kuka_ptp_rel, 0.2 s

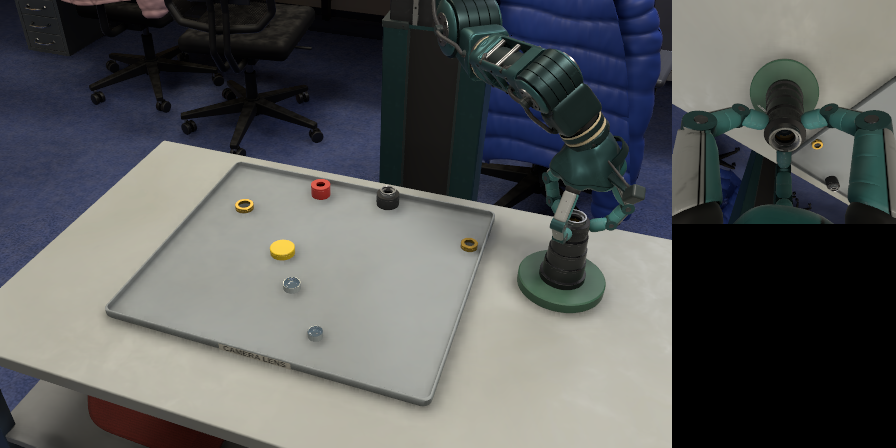R joints -34 34 70 36 -87 116, 464 337 109, -1 -1 -100, 20 -98 1, 41, tips 0 -28 137, 26 15 136, -25 15 136. Torso joints 822. Base. Camera 1368 308 755, -75 -28 -60, -34 94 -1

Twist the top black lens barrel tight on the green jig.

PTP_REL {A1 -2.58, A2 -4.56, A3 8.26, A4 -13.22, A5 9.73, A6 26.12}
GRIP(24.8)
SET_thumb({thumb_x 0.0, thumb_y -2.6, thumb_z 1.7})
SET_index({index_x 2.6, index_y 0.4, index_z 0.7})
SET_middle({middle_x -2.5, middle_y 1.1, middle_z 1.6})
